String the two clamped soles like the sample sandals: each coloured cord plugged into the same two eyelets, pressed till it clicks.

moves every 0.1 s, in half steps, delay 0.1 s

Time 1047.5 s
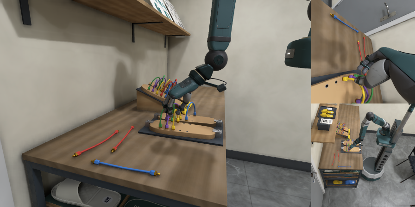C515 R516554415485594531406496466018t515530625i524563626m507564625e564417410

R496476501487516499500t500501500
R498492501
hold
hold
R504502511492512503500t500498500i500502500m500502500
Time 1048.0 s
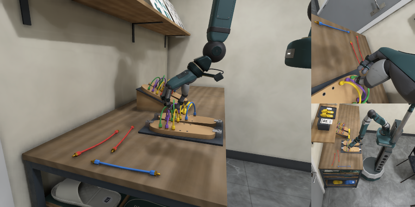C515 R515548414489597523403493479016t515531625i524562626m507563625e567412411

R510500522485524506500
R512500527481530507500
R510500528481530505500
R510502528481530505500
R510500528481528507500
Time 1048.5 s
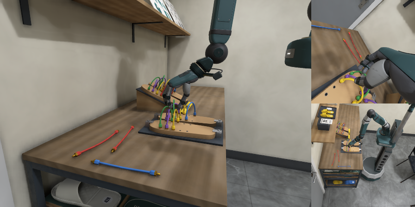C515 R517548419488599512401488499020t515529625i524564626m507565625e567413414

R513500529481528507500
R513500529479530508500
R513502529479530508500
R510502528482528509500
R512502527482528509500
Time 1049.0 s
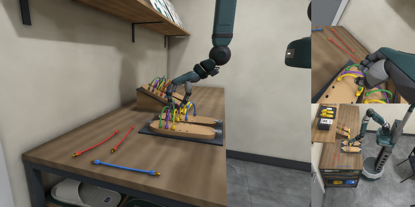C515 R520548425483598498406484529020t515529625i524564626m507565625e567414420

R513500529480528510500
R513500529480528510500
R512502527480528510500
R514502527480528510500
R515502529480528510500
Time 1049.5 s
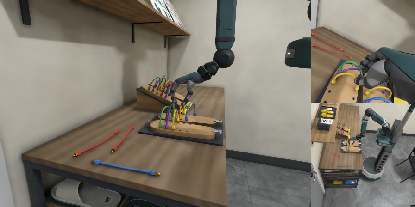C515 R523549433471594485419484557020t515529625i524564626m507565625e567417427

R515502529480526510500
R512506527483526511500
R511522524485522510500
R509540518488516507500
R503550509493510505500
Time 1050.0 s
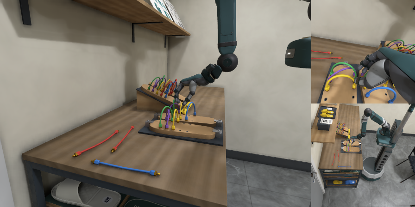C515 R526552439458588478436489576020t515529625i524564626m507565625e565424433

R499550503
R496544500500498500500
R492538496
R492534496
R492530496500498500500
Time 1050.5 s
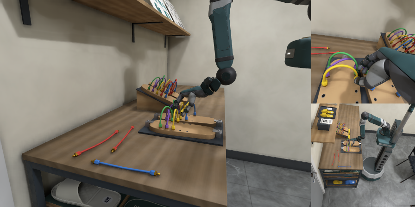C515 R525563439457587477438490577020t515529625i524564626m507565625e560434434

R497518497
R500506500
hold
Ri499500500
Rt500506500i499494500m500496500
R497502499i500494500
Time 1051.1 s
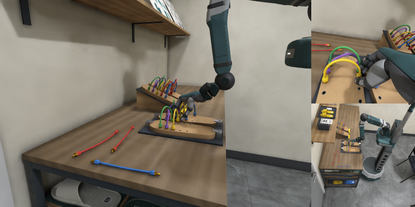C515 R524567438457587477437490577020t515529625i524564626m507565625e559438434

Rt500506500i500494500m500496501
Rt500506500i500494500m500495501
Rt500505500i500494500m500495500
Rt500501500i500494500m500494500
Rt501505499i500497499m500496499
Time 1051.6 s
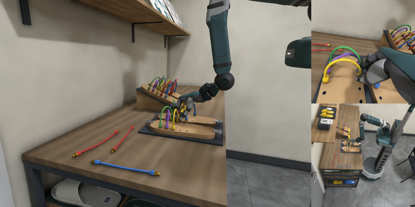C515 R524567438457587476437490577006t515536625i524556626m507559626e559438434

Rt501511497i499494498m499494498
Rt502517495i498493497m499492496
R502502499501500502500t502524490i497489495m499488494
R502506499501502508500t503530487i496485494m499486493
R504512500501502508500t503530486m499486492
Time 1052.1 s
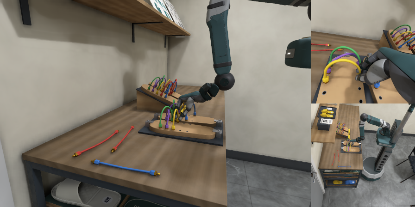C515 R524567438456587477437489577002t515538625i524553625m507556626e558440434

R507520502
R504524500
R497522499
R497518497
R499520496
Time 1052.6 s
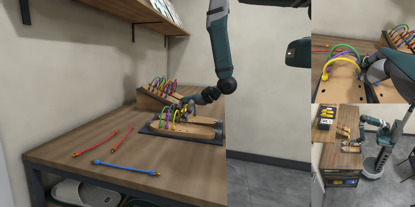C515 R525569438452585478438486577001t516539625i525553626m508557626e557443435

R498520494
R496520495
R495520498
R494520502
R498520505
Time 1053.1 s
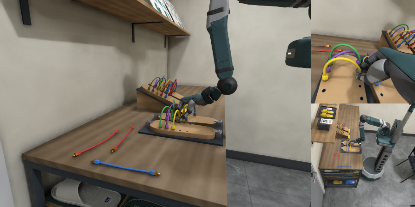C515 R525569438452585478438486577001t516539624i525553626m508557625e557443435

R503520503
R504520499
R502520495
R500520496
R499520498
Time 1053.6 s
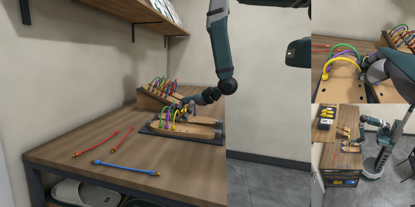C515 R525569438452585478438485577001t516540624i525553626m508558626e557443435

R497514499
R496502500
R496498500
hold
hold
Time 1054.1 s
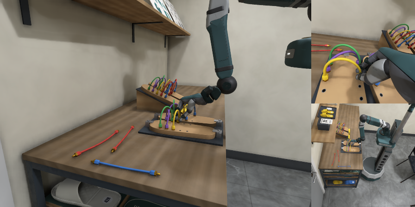C515 R525569438453585477438487577001t516539624i525553626m508557626e558442435

Rt503528488i496486494m497485493
Rt502518492i497492496m498490495
Rt500503498i500504499m499499498
Rt500492500i499510500m501505499
R498500501t500491500i500510500m500506500
Rt500491500i499508500m500506500
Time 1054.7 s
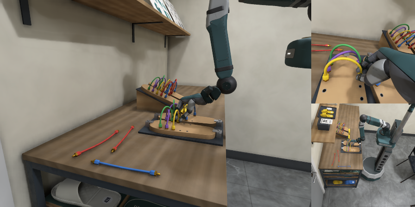C515 R525569438453585477438487577008t515536624i525558625m506559625e557442434

Rt500496500i499503500
Rm500501500
R503496501m500499500
R506476504t500501500
R511456507502500499500
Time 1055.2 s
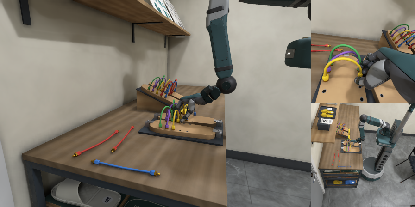C515 R525568438453585477438487577018t515530624i524563625m506564625e558442435

R511446507508494493500
R505444507514488486500
R498450505518484485500
R495456504519480482500
R493458505519478482500
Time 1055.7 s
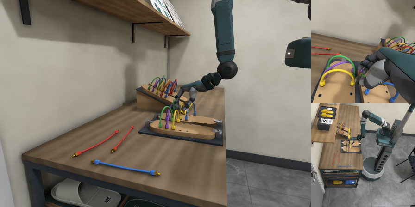C515 R527554440463591483430485570017t515531624i524563625m506563625e566422433

R493462505518480485500
R496478501511488490500
hold
hold
R500500500500500500500
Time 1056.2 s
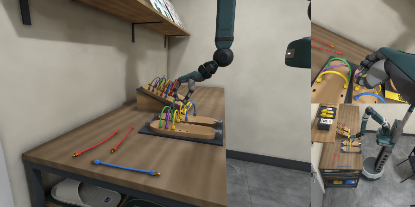C515 R526548441474596489421485560017t515531624i524563625m506563625e570415431

R500500500
Rt500495502i500507502m500496497
Rt500481503i498522503m499484484
Rt500467501i495534500m499482468
Rt500464498i495534497m500486458
Rt500474496i494522496m501496471
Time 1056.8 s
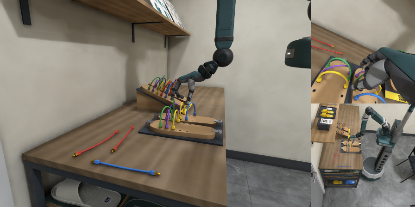C515 R526548441474596489421485559045t515508627i521590628m505545600e570415431

Rm501499485
Rm501499494
Rm500500495
Ri499502499
hold
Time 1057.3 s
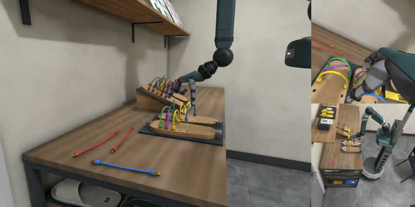C515 R526548441474596489421485560070t515488623i516604624m506543575e570415431

R493502492502496499500t500514501i499490501
R472506472508482497500t501516499i500487501
R454510455515470494500t500515497i500488499
R446512447518466496500t500511491i500490491
R446512445518466496500t500512484i500488483
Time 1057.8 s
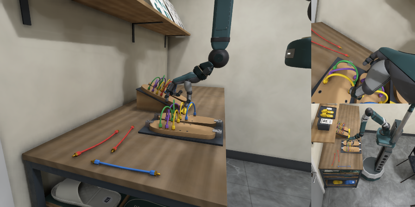C515 R519550435478597493413484546046t515505622i515590625m506543574e568416427

R447512443516468496500t501510486i501489484
R444512442518468496500t501511491i501490491
R444512442518466497500t501511497i501490497
R444512442518466497500t500504499i500499499
R444512440518468497500t500503498i501497498m500500498
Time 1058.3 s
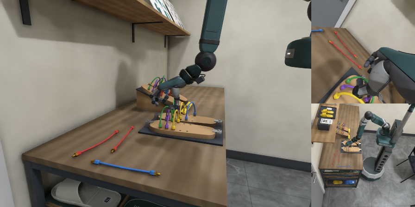C515 R503554420483598504402482511019t517523607i517571608m506543574e561421415

R445514439518468497500t500500499i500496500m501500500
R445514437519468499500t500501500i500495500m500500501
R442514436519468499500t500503501i500497501m500500501
R442512436520468501500t500501500i500498499
R442514436520468501500t501506499i501495498m500500497
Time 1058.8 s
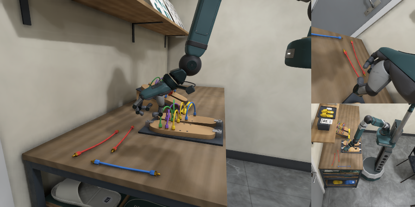C515 R489557406482597515403485482016t516524606i517568608m506543575e558427407

R442514436520468501500t500499500i500499500m500500499
R440514437520468501500t501503499i501496499m500500499
R440514435520468503500t500499501i499502502m500500502
R441516432520468503500
R441516432520470503500i499503501
